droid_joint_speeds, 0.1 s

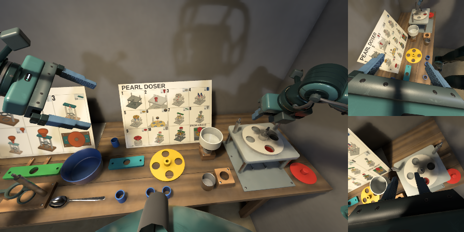R joints 54 79 -47 128 -115 83 61, 433 -345 253, 47 -8 -88, -24 -97 -4, 45. L joints 46 50 -12 123 -82 90 -37, 407 172 372, 27 -69 -67, -95 -6 -32, 110. Torso joints 443. Base. Camera 112 -8 578, 74 -7 -67, -10 -99 0

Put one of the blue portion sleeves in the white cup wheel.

[0.08, -0.43, -0.01, 0.22, -0.06, 0.12, -0.18, 0.59, 0.00, 0.00, 0.00, 0.00, 0.00, 0.00, 0.00, 0.00, 0.000, 0.000, 0.000, 0.00]
